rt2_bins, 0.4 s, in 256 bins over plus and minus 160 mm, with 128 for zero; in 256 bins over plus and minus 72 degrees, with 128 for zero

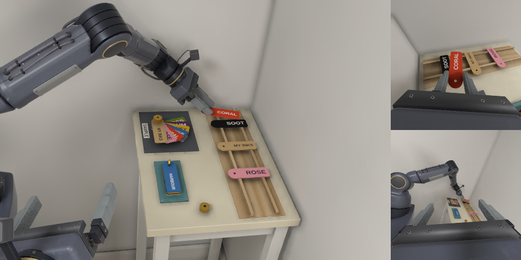R 371 -81 343, 4 100 -7, 92 -1 38, 110. L 573 572 85, 78 -6 -63, -8 -100 -1, 35. Base. Camera 525 -519 825, 1 80 -61, 99 6 10

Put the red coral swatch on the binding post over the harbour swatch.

0 128 128 128 128 128 128 0 113 90 128 128 128 99 194 128 128 128
